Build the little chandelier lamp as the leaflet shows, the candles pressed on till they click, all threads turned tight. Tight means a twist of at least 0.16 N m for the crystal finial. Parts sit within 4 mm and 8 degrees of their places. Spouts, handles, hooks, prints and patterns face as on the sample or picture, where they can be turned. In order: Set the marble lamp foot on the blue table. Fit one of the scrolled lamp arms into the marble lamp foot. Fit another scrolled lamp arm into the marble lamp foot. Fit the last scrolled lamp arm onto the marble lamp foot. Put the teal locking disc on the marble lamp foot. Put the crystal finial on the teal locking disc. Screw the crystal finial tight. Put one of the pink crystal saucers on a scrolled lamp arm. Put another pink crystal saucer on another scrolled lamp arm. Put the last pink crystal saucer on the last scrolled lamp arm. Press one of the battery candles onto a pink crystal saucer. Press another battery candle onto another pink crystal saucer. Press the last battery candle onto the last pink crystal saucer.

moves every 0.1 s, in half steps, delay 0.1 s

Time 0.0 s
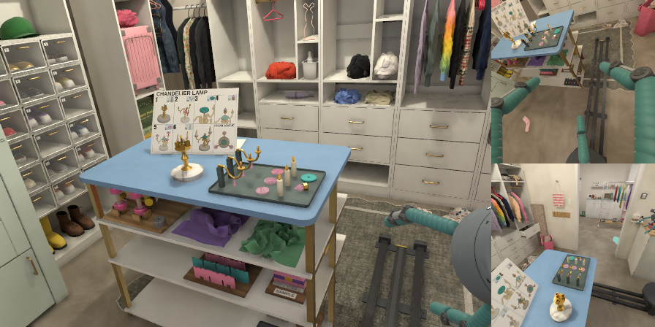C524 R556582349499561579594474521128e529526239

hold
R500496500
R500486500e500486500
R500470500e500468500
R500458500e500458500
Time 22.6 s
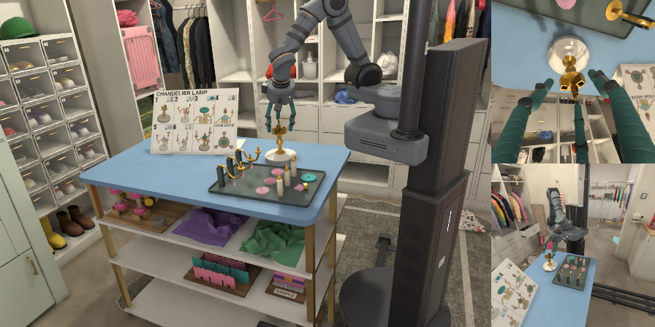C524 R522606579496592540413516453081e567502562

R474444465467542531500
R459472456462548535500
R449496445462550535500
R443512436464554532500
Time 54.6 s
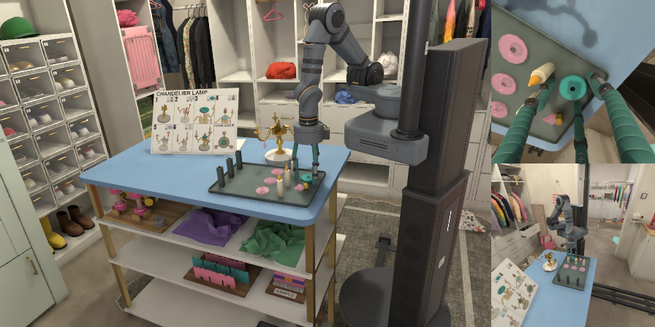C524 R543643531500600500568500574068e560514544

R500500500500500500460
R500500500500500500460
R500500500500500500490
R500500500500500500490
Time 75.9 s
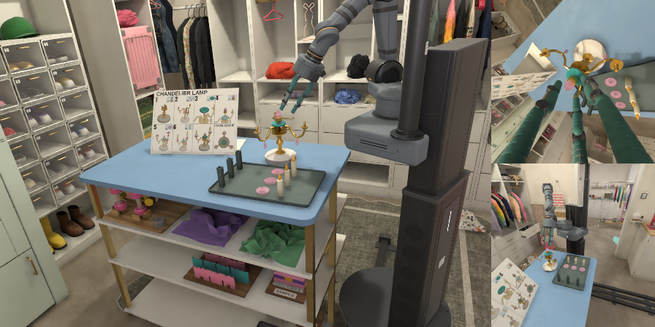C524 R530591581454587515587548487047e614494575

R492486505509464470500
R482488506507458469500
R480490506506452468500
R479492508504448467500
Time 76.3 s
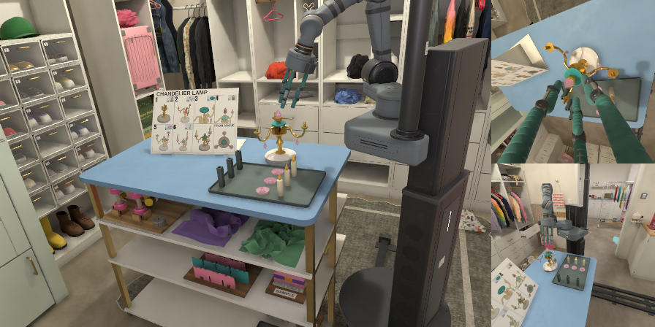C524 R528588581470595509595529514047e606495575

R478492510502444466500
R478498510499446467500
R476508509498454473500
R481512507499470483500
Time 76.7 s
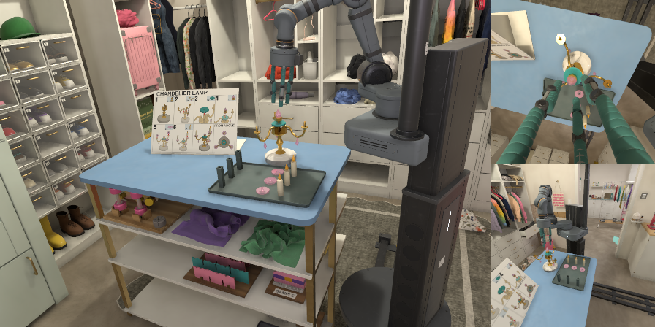C524 R524586583492600501586506551047e587498577

R493506503500486493500
R502500501
hold
hold
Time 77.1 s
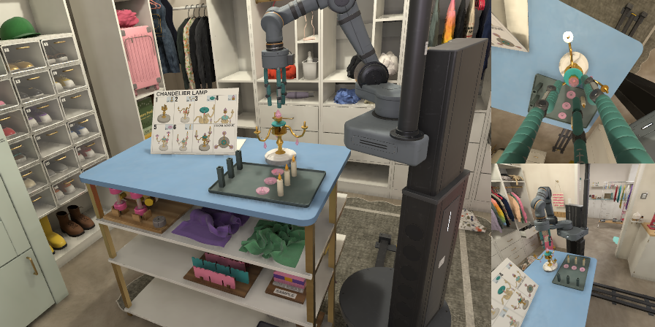C524 R521587583500600500578500562047e579500577

R500522496500500500492
R503544492
R503556495
R501556498
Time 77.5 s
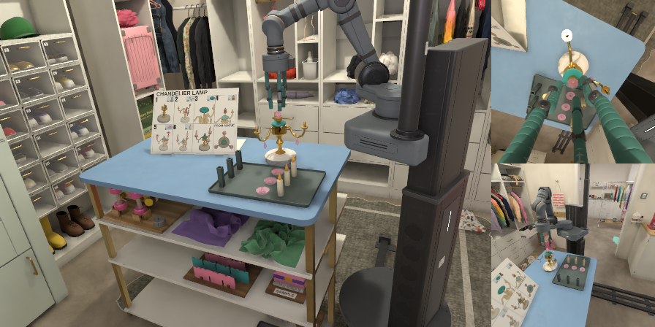C524 R522592583500600500578500562039e578501577

R500546500
R500530500
R500514500
hold
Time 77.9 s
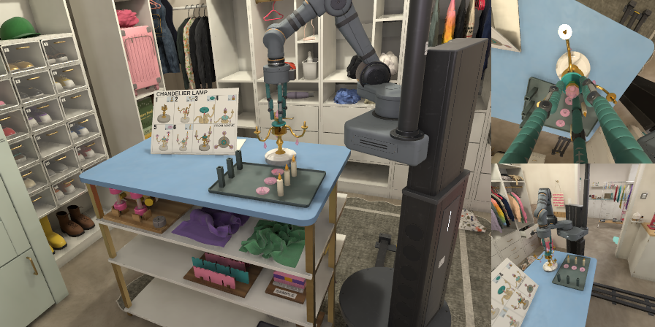C524 R522602583500600500578500562039e575503578

hold
R500500500500500500461
hold
hold
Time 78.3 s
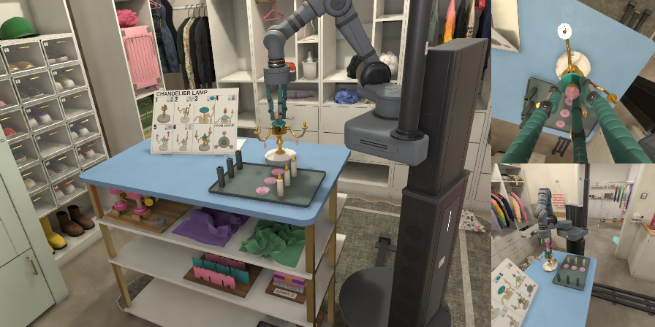C524 R522602582500600500578500562035e575503578

hold
hold
hold
hold
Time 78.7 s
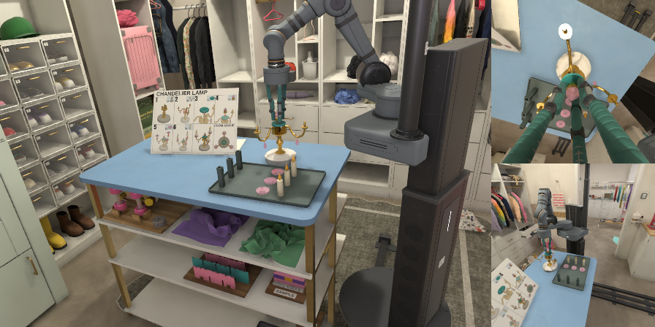C524 R521602583500600500578500562027e575503578

hold
R504500498500504500500
R501500498500526500500
R501500498500554500500
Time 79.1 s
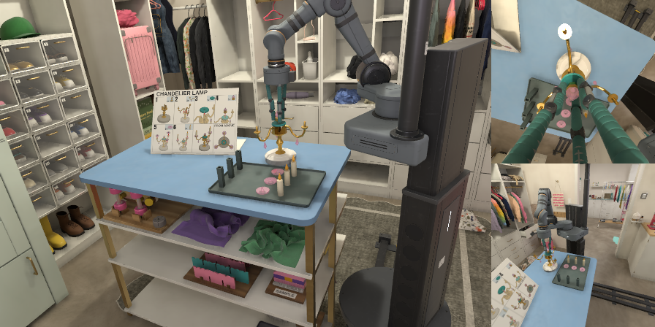C524 R521602583500600500580500560027e575503578

R501500498500580500500
R501500498498596499500
R503500499497604501500
R503500499499604502500e506504501
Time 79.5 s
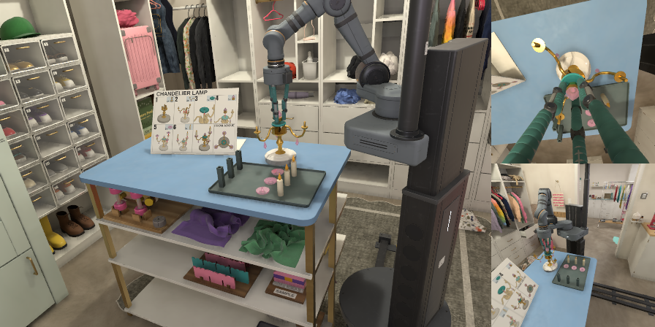C524 R521602583500600500600500502027e575503578

R503500499499606502500
R503500499499606502500
R501500498499606502500
R503500499499606502500
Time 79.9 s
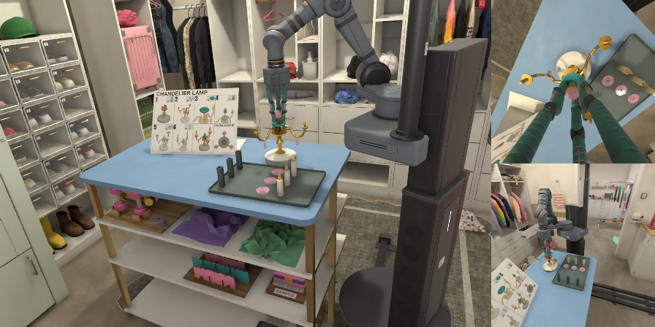C524 R521602582501600501572500431027e575503578

R503500499498606503500
R503500499498606503500
R503500499499606502500
R503500499499606502500
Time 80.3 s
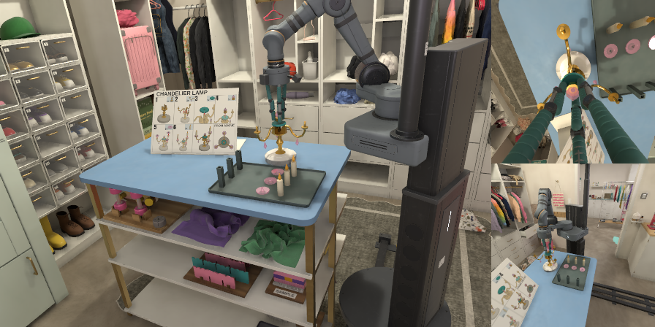C524 R521602582501600500502500400027e575503577

R503500499498606503500
R503500499498606503500e508504505
R503500499499606502500
R503500499499604502500
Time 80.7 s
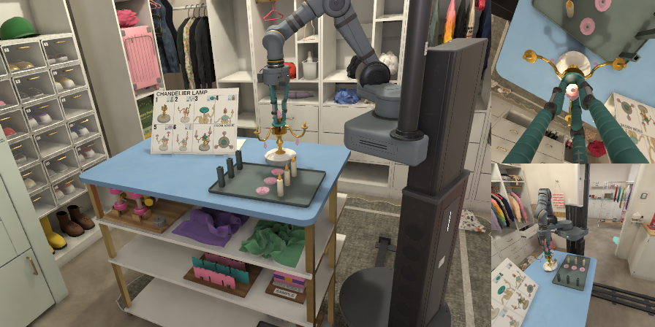C524 R521602582501600500431500428026e575503578

R503500499499606502500
R503500499499606502500
R503500499500606500500
R503500499500606500500
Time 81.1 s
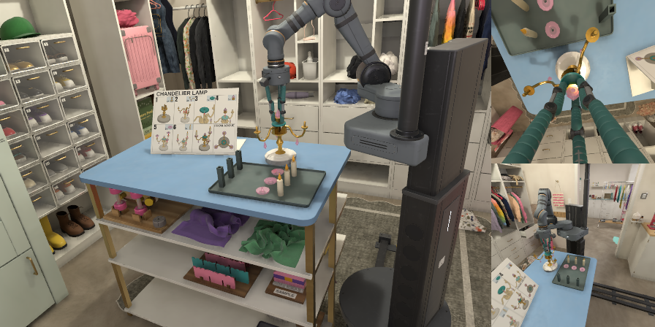C524 R521602583500600500400500498026e575503578

R503500499500606500500
R503500499500606500500
R503500499499606502500
R503500499499606502500
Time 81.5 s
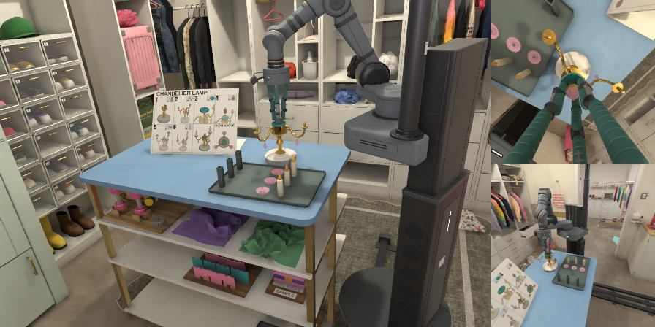C524 R521602583500600500428500569026e575503578

R503500499499606502500
R503500499499600502500
R503500499499562502500e505504503
R503500499499522502500
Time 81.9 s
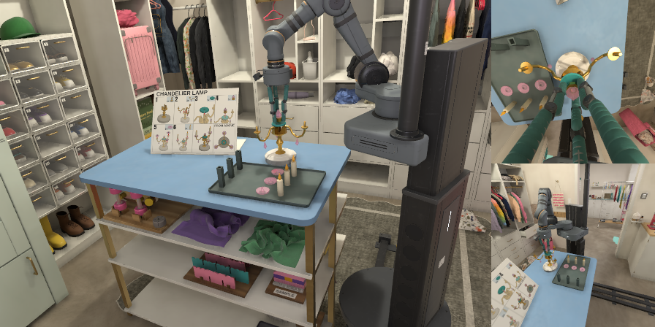C524 R521602583501600501493500600026e574502577

R503500499499504502500
hold
R503500499499496502511
R503500499499472502500
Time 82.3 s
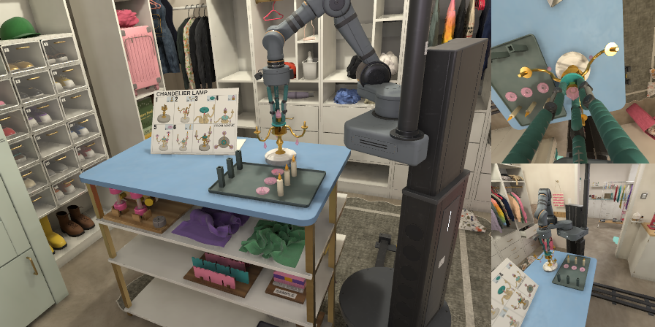C524 R521602583500600500497500600027e575503578

R501500498500446500500
R498500499500420500500
R498500499500402500500
R500500500500396500500
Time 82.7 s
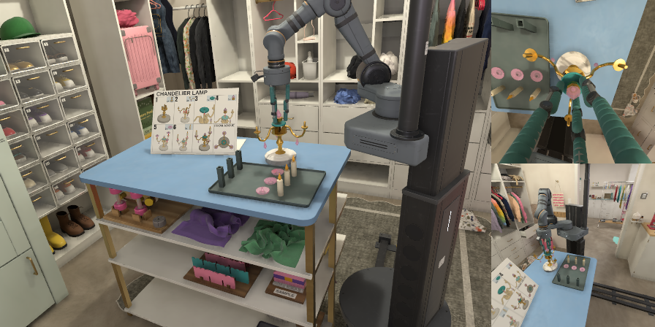C524 R522603582500600500453500588038e575503578

R502500501503394499500
R500500500503394499500
R498500499500394500500
R500500500500394500500
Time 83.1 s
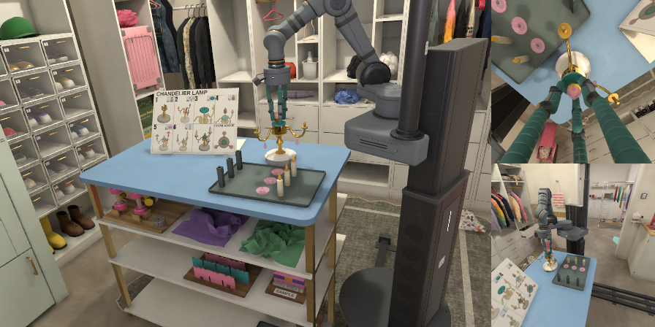C524 R522602582500600500404500529038e575503578

R501500503500392500500
R499500502501394498500
R500500500501394498500
R500500500501394498500
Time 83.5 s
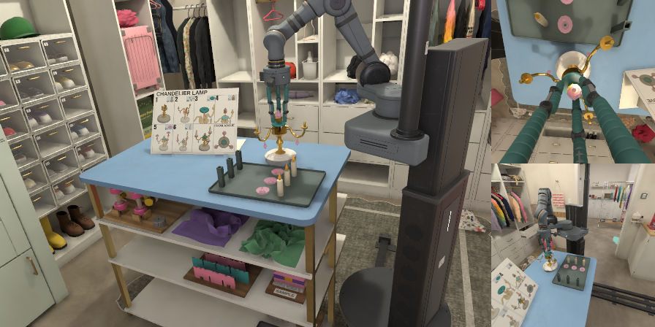C524 R522603582500600500413500452038e575503578

R500500500500394500500
R500500500500394500500
R500500500500394500500
R500500500503394499500
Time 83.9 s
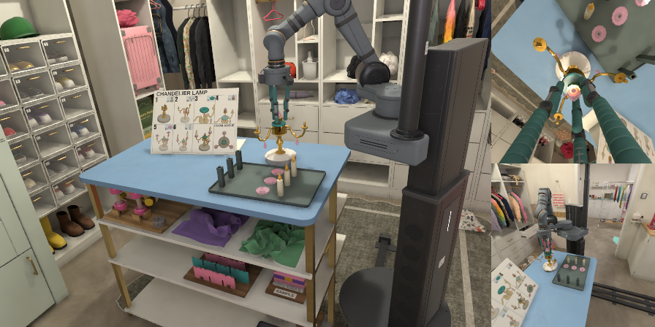C524 R522602582500600500473500404038e575502578

R500500500503394499500
R500500500501394498500e503506502
R500500500501394498500
R502500501500394500500
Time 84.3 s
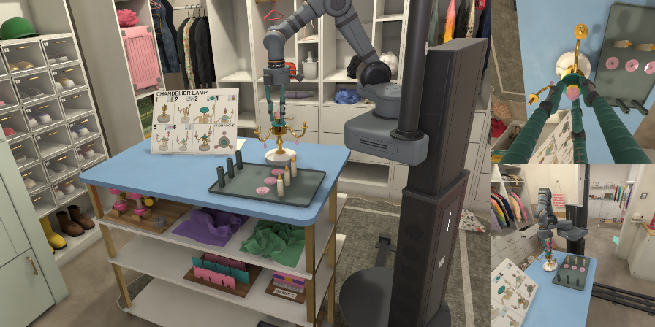C524 R522603582500600500550500413038e575503578

R500500500500394500500
R500500500501394498500
R500500500501394498500
R500500500501394498500
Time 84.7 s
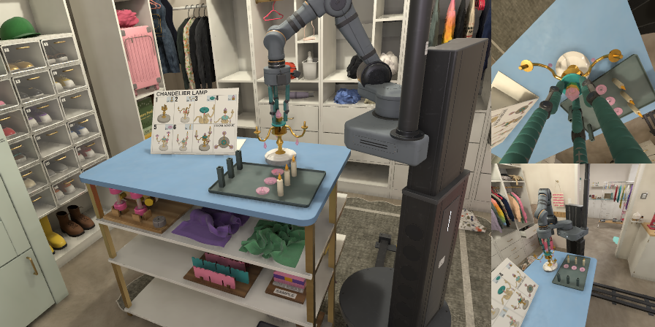C524 R522602582500600500597500475038e575503578

R500500500500394500500
R500500500502392501500
R500500500503400499500
R500500500501438498500
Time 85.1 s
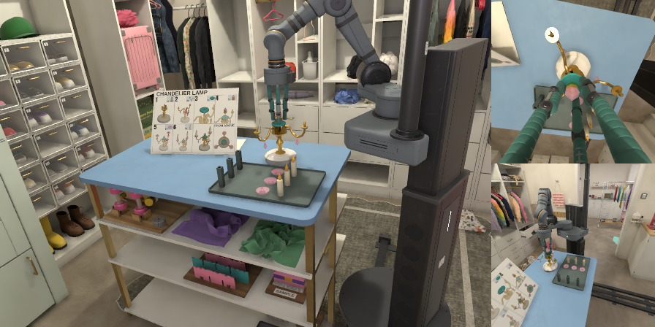C524 R522602583500600500586500551038e575503578

R498500499500476500500
hold
hold
R500500500500502500500
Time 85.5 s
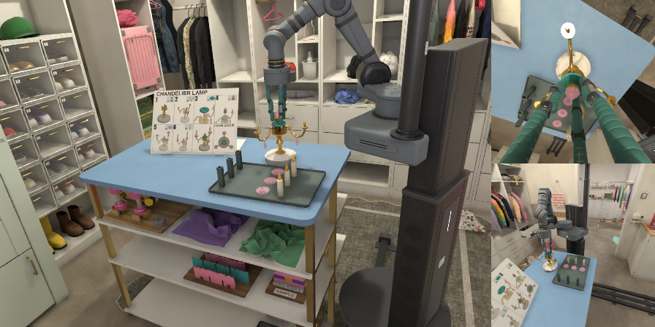C524 R522602582500600500575500566038e575503578

hold
R500500500500500500463
hold
hold
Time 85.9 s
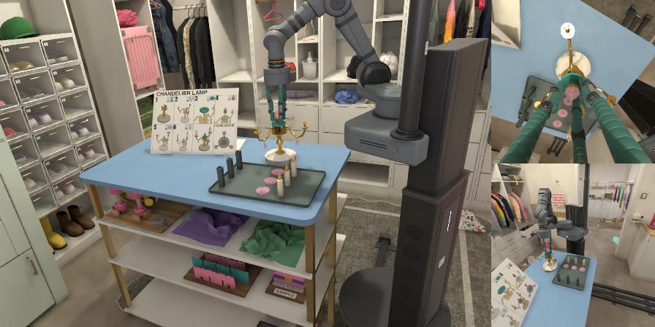C524 R522602582500600500575500566035e575503578

hold
hold
hold
hold
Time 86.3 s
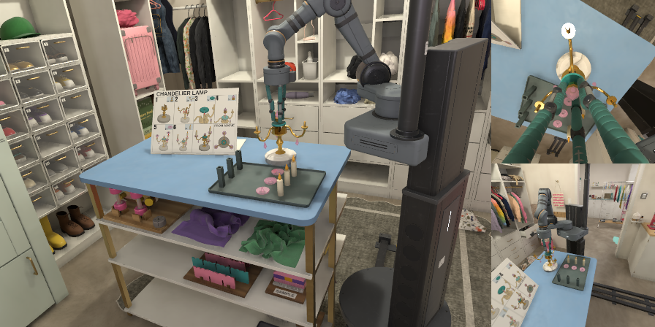C524 R521602583500600500575500566027e575503578

hold
R503500499500516500500
R503500499500540500500
R503500499498566499500
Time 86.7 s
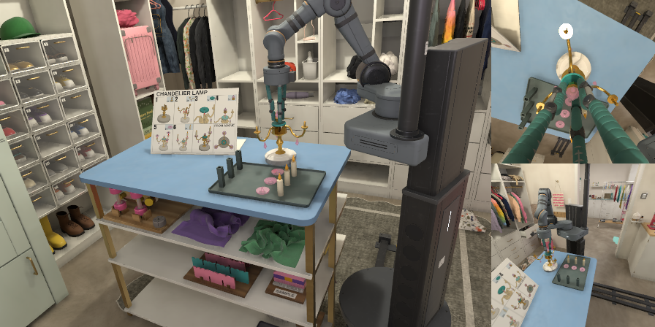C524 R521603583500600500580500560026e575503578

R503500499497590501500
R503500499499604502500
R503500499499608502500e503506502
R503500499497610501500
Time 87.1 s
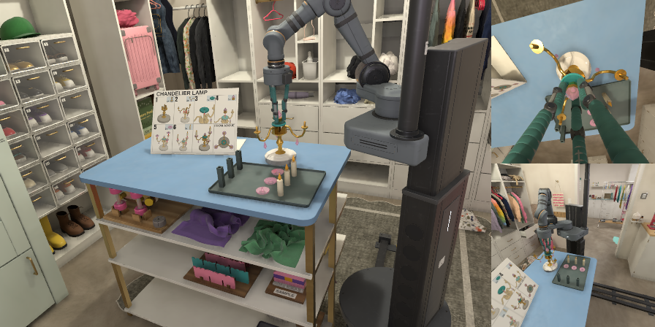C524 R521603583500600500600500497027e575502578

R503500499499608502500
R503500499499608502500
R503500499499608502500
R503500499499608502500
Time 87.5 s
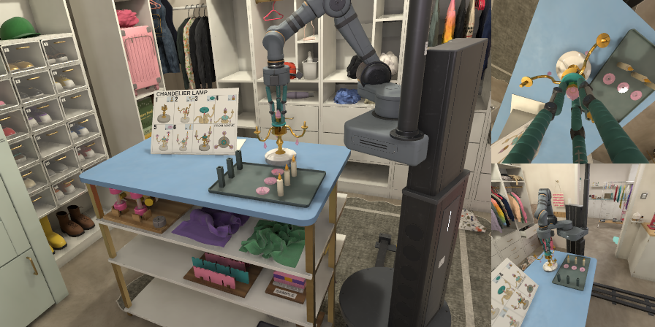C524 R521603583500600500568500426026e575503578

R503500499499606502500
R503500499499606502500
R503500499499608502500
R503500499499608502500
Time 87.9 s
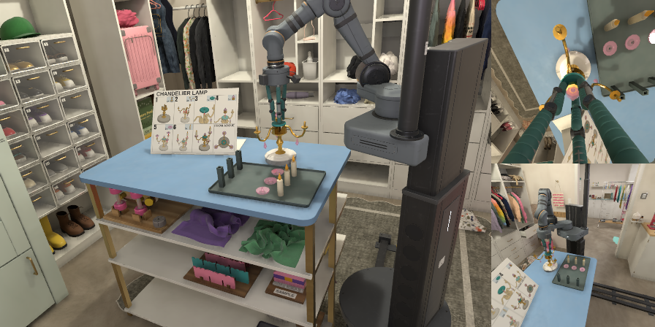C524 R521603583501600500496500400026e574503578

R503500499499608502500
R503500499499608502500
R503500499499608502500
R503500499499608502500e508504503
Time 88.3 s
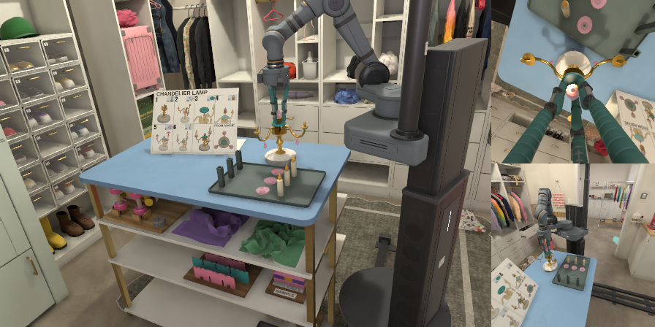C524 R521603583501600500425501434026e574503578

R503500499501608503500
R503500499501608503500
R503500499499606502500
R503500499499606502500
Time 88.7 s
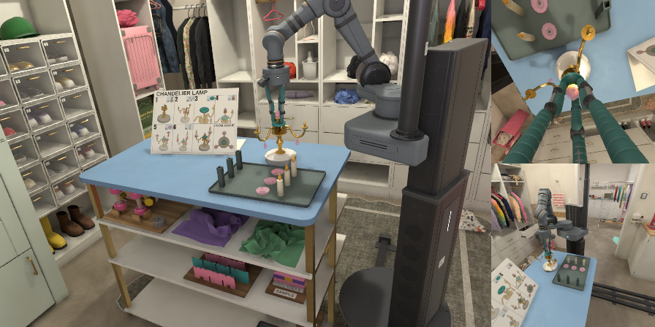C524 R521603583501600500400501506026e575503578

R503500499501608503500
R503500499499608502500
R503500499499608502500
R503500499499608502500
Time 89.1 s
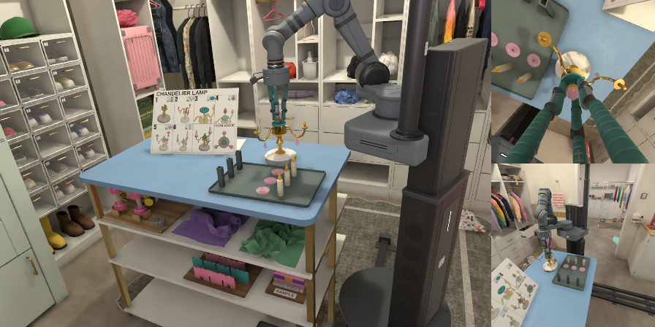C524 R521603583501600500434500576026e574503578

R503500499499608502500
R503500499501584503500
R503500499501542503500
hold
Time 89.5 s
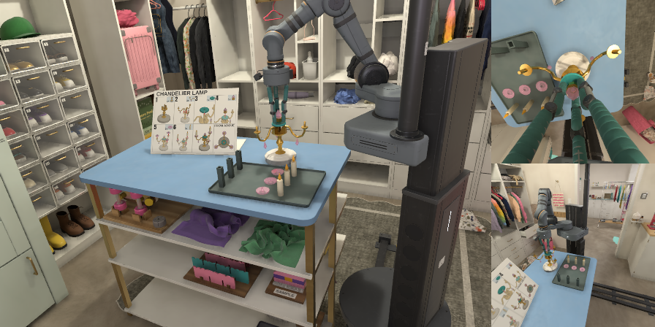C524 R521603583501600500495500600026e574503577

hold
R503500499499474502511
R503500499500444500500
R503500499502420501500
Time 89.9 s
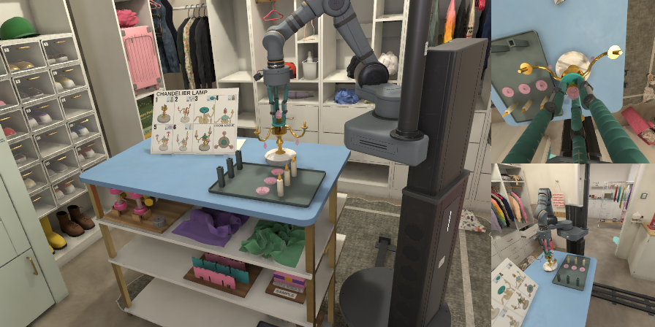C524 R522603582501600499484501599030e574503578

R500500500502404501500
R500500500500396500500e507506504
R499500502500394500500
R500500500500392500500
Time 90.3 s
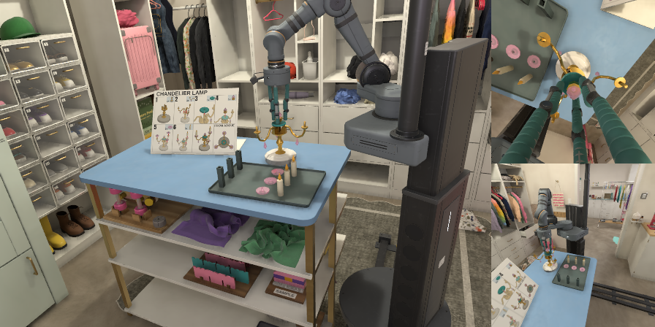C524 R522603582500600500423500564038e575503578

R498500499500394500500
R498500499501394498500
R500500500503394499500
R502500501500392500500
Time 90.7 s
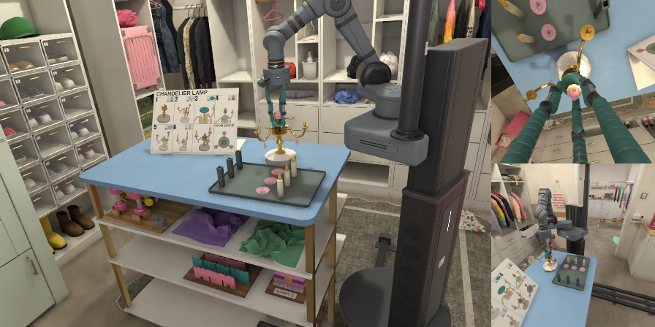C524 R522603582500600500401500490038e575503578

R500500500500392500500
R500500500500394500500
R500500500501394498500
R500500500501394498500
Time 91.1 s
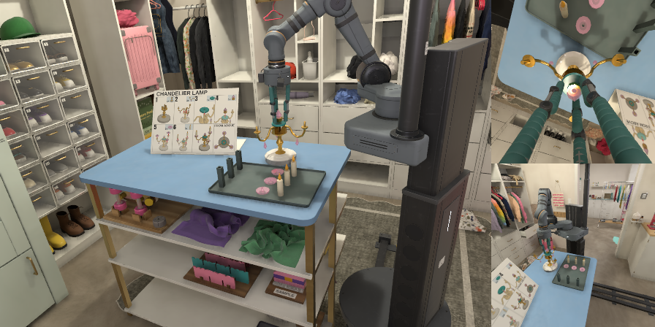C524 R522603582500600500438500421038e575503578

R498500499500394500500
R500500500500394500500
R501500503503394499500
R499500502503394499500
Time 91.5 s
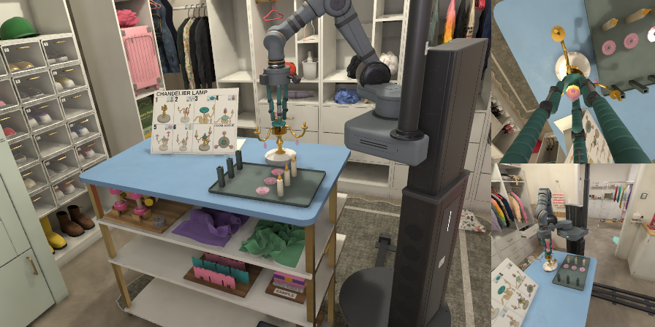C524 R522603582500600500512500401038e575503578

R498500499501394498500
R500500500501394498500
R500500500500394500500
R500500500500394500500
